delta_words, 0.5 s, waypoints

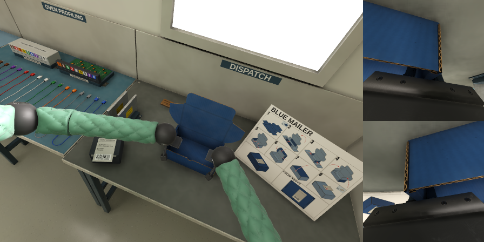R 273 782 468, 19 87 46, -93 0 38, 13. L 55 783 554, 19 87 45, -93 0 38, 28. Base. Camera 808, 10 74 66, 99 -13 0

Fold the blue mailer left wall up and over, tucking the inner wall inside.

R right 1 up 28 away 1 tipaway 0 open 16 L up 28 away 1 tipaway 1 B500500500
